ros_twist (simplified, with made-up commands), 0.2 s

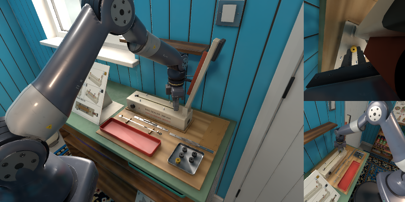R 464 -385 104, 1 0 -100, -100 -6 -1, 18. Base. Camera -168 -311 600, 81 4 -59, 1 -100 -6

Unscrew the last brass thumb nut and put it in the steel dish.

twist: {linear: {x: -0.005, y: -0.001, z: 0.000}, angular: {x: 0.00, y: 0.00, z: 0.69}}
gripper: {position: 0.015}
cmd_vel: {linear: {x: 0.000, y: 0.000}, angular: {z: 0.00}}
